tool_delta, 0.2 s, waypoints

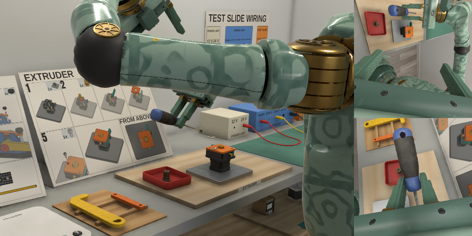R 8 300 1291, -50 74 -45, -70 -5 71, 26. L -33 95 1113, 47 72 52, 66 -67 34, 110. Base. Camera 450, 1 22 98, 100 -4 0

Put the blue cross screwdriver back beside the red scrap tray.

R473515533505483501490 L500500500 B500500500
